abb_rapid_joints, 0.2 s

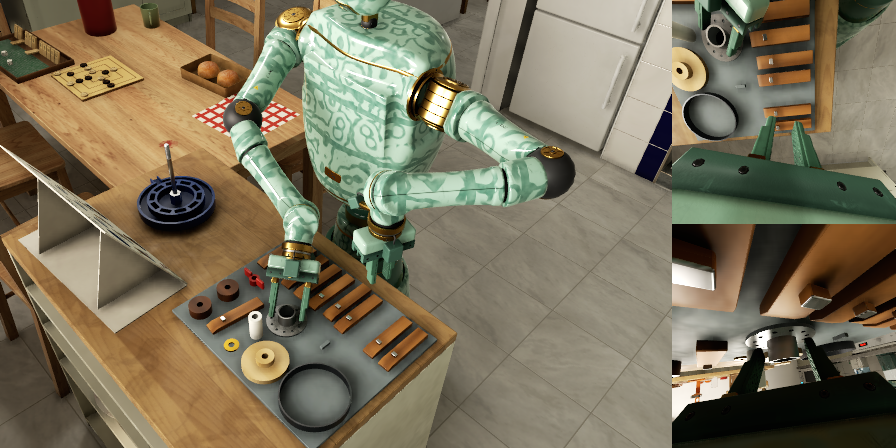R joints 78 -16 -114 65 40 -52 -84, 502 227 30, 61 46 -64, -61 79 -1, 56. L joints 119 77 -116 119 -118 103 -100, 382 370 180, 0 -1 -100, -95 32 0, 24. Torso joints 380. Base. Camera 1035 870 1033, -54 -52 -66, -71 70 4
T_ROB_R: MoveAbsJ [77.8,-16.2,-113.5,64.7,39.5,-51.8,-84.0], vmax, fine, tool0;
T_ROB_R: g_MoveTo 55.7;
T_ROB_L: MoveAbsJ [119.4,76.5,-115.7,119.2,-118.0,102.9,-99.7], vmax, fine, tool0;
T_ROB_L: g_MoveTo 24.0;
Set_torso [380.3];
Set_base [0.0,0.0,0.0];

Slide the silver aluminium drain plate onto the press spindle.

T_ROB_R: MoveAbsJ [78.0,-16.3,-113.5,64.6,39.9,-51.9,-84.2], vmax, fine, tool0;
T_ROB_R: g_MoveTo 15.7;
Set_base [0.0,-0.1,0.0];
